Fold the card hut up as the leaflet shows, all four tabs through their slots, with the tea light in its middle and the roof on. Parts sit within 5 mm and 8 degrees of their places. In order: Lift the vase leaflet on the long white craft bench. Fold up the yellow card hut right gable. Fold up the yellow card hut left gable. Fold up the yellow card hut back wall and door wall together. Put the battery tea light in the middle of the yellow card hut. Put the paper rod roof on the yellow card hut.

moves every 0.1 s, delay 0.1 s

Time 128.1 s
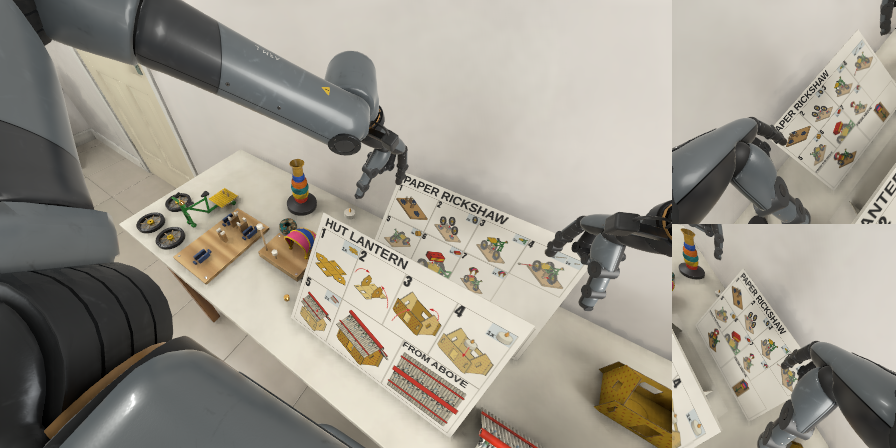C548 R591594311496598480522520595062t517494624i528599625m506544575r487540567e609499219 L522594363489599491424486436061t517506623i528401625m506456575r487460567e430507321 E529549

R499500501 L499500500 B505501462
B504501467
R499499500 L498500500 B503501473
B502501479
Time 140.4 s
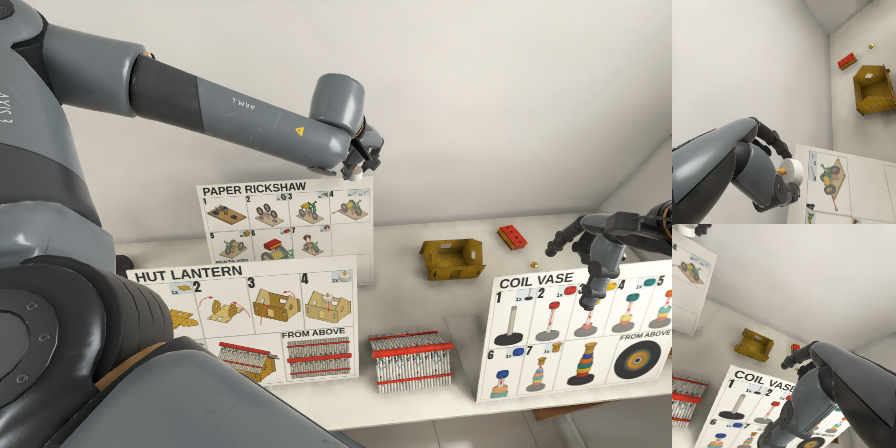C548 R591594311496598480522520595062t517494624i528599625m506544575r487540567e609499222 L510595377479596520432500427019t517479624i525432625m506455563r487458557e417523322 E529549

B500500431
B500500437
B500500443
B501500452
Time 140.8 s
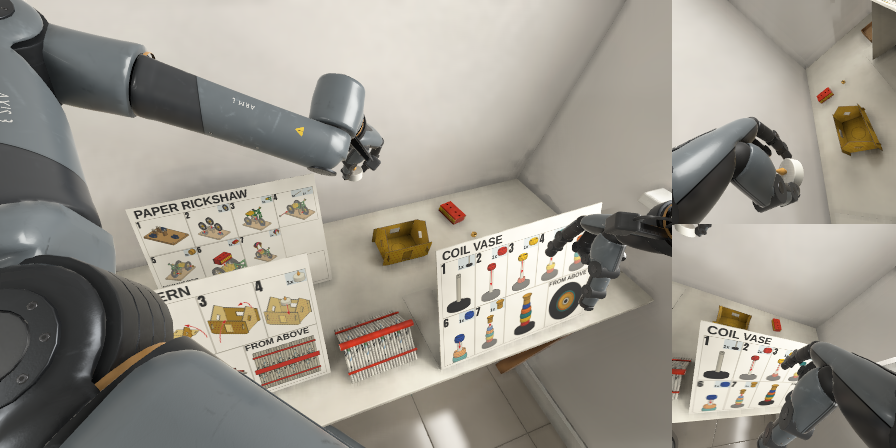C548 R591594311496598480522520595062t517494624i528599625m506544575r487540567e609499219 L510595377478596520432500427019t517479624i525432625m506455563r487458557e420523324 E529549

B501500462
R499500501 L499500501 B500500471
R498500501 L498500501 B500500482
B500500493
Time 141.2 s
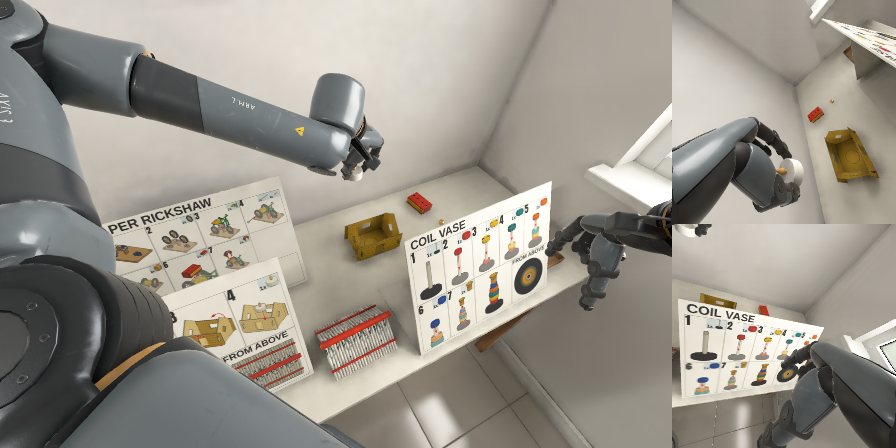C548 R590594311496598480522520595062t517494624i528599625m506544575r487540567e609499219 L510595377478596520432500427019t517479624i525432625m506455563r487458557e420523324 E529549

R498499501 L498500500
L498500500
R500500500 L499500500
hold
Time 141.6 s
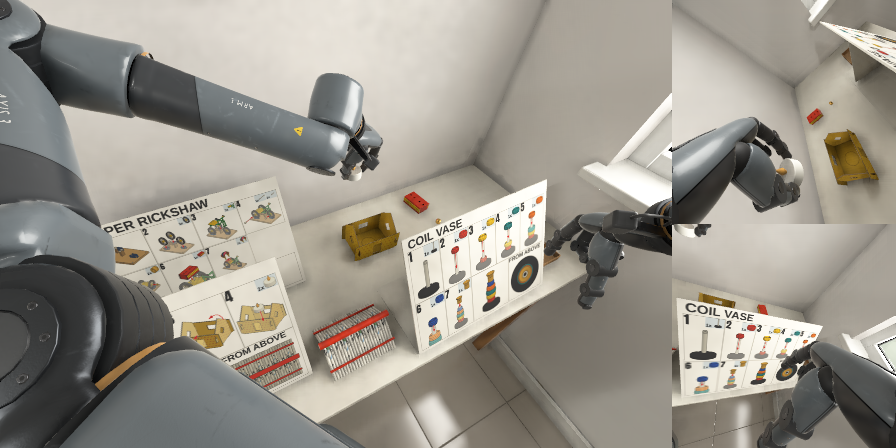C548 R590594311496598480522520595062t517494624i528599625m506544575r487540567e609499220 L510595377479596520432500427019t517479624i525432625m506455563r487458557e420523323 E529549

hold
hold
hold
hold
Rt500499500i500501500m500500503
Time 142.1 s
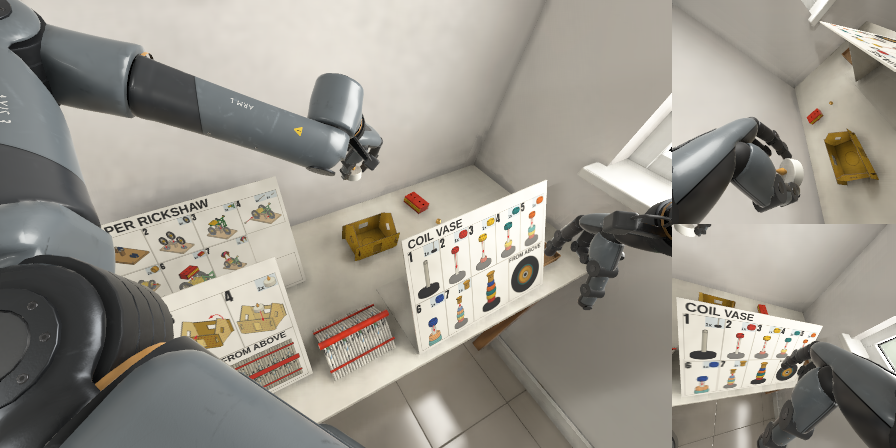C548 R590594311496598480522520595062t517494624i528599625m506544575r487540567e609499220 L510595377479596520432500427019t517479624i525432625m506455563r487458557e420523324 E529549

Rt500497500i500503500m500504520r500499511
Rt500495499i501505499m500525541r500510537
Rt500495499i501505499m500550545r498538553
Ri500504499m500558530r495564542
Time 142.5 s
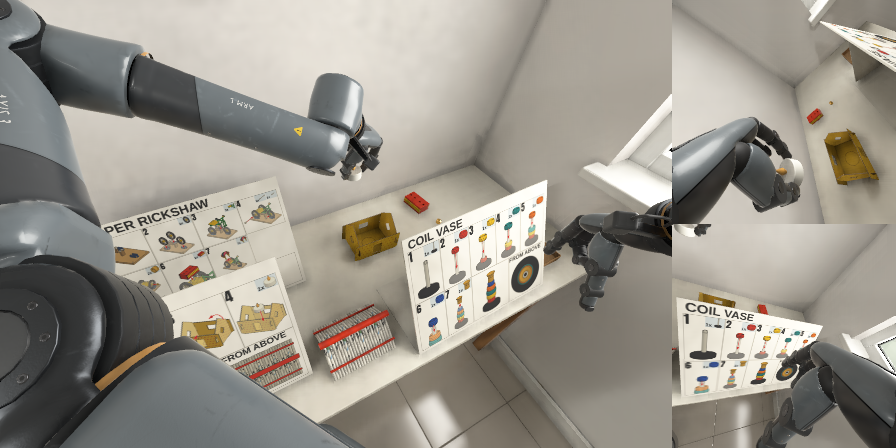C548 R590594311496598480522520595078t516489623i529604624m506564615r487547602e609499220 L510595377479596520432500427019t517479624i525432625m506455563r487458557e420523324 E529549

Rm500537509r495558519
Rm500520500r497529502
Rm500508499r499513498
hold
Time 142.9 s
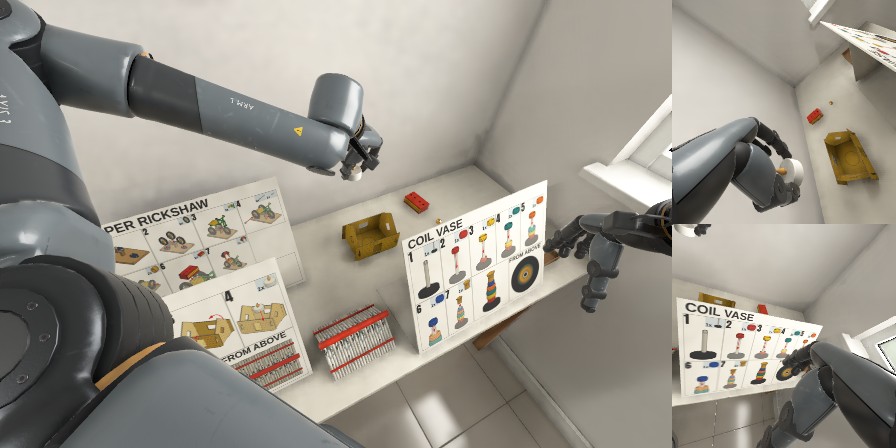C548 R590594311496598480522520595096t516488622i529606623m506605625r482602622e609499220 L510595377479596520432500427019t517479624i525432625m506455563r487458557e420523324 E529549

hold
hold
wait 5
R477501505501495500500t500507502i499495502m500498500r500498500e504506508
R455501511503491500500t500513502i499489502m500493500r501493500e507512517
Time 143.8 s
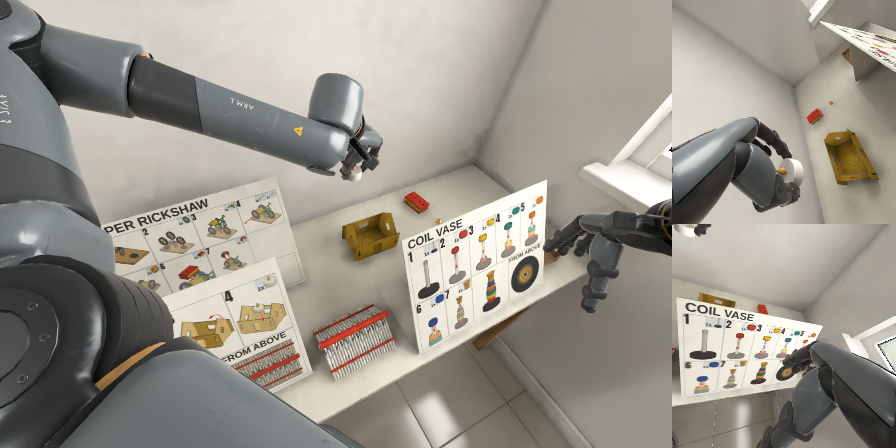C548 R589594312496598481521520596096t516488622i529606623m506607625r482607621e610500221 L510595377479596520432500427019t517479624i525432625m506455563r487458557e420523324 E529549

R447501514503490500500t500517501i499485501m500488500r501488500e506512523
R446501514503489501500i499488500m500488500r501489500
R447502514504489501500t500510500i499491499m500488500r501489500
R447502513504489501500t500511500i499490500m500488500r501488500
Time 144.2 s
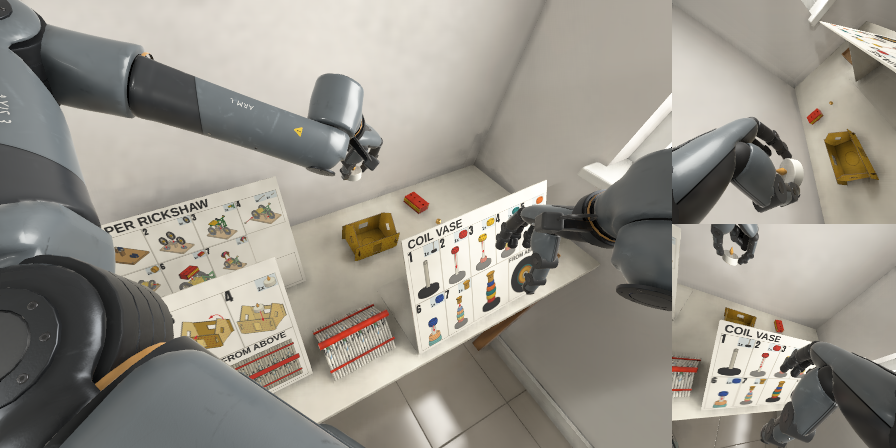C548 R566594317499599484505516599072t517505623i528590625m506595625r483595621e609502233 L510595377479596520432500427019t517479624i525432625m506455563r487458557e420523324 E529549

R446503512503489501500t500508500i499489500m500488500r501488500e484497534
R447505511503489501500t500506500i499488500m500488500r501488500e482499535
R448511508504490501500t500503500i500496500m500490500r501490500e485505535
R451519504504490501500t500503500i500496500m500495500r500495500e488513535
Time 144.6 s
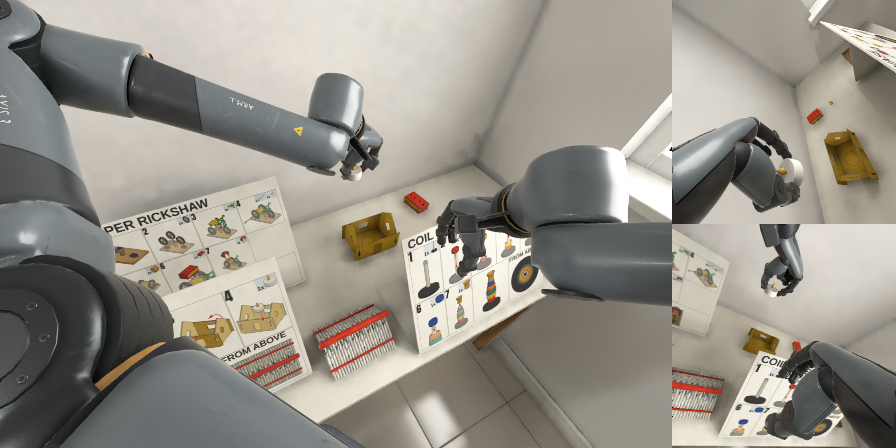C548 R543596322500599489489511599049t517514624i526577625m506580625r484581621e602502248 L510595377479596520432500427019t517479624i525432625m506455563r487458557e420523324 E529549

R456528498504489501500m500496500r500496500e491522535
R461535493503489501500t500503500
R466540489503489501500i500498500
R470543487504489501500t501512498i499493499m500496499
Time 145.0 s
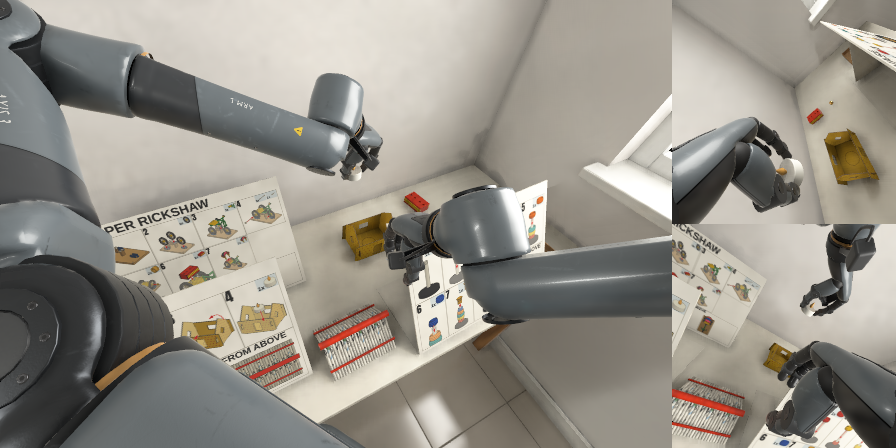C548 R524609321501600494473507596043t517516624i526575625m506575625r485576621e598514263 L510595377479596520432500427019t517479624i525432625m506455563r487458557e420523324 E529549

R473545486504490501500t500502500i500498500m500499500e500547524
R474546485503490501500i500501500m500501500e496548522
R476548485503492501500e495549519
R479546487502494501500
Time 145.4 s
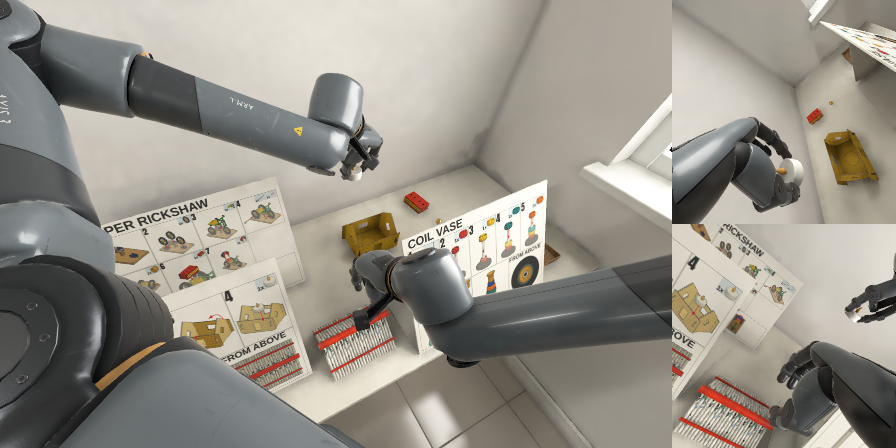C548 R512629315501600499459502591037t517520623i526573625m506574625r485575621e595535273 L510595377479596520432500427019t517479624i525432625m506455563r487458557e420523324 E529549

R488537492i500501500
R496525497t500499500
R500513500
R501505500
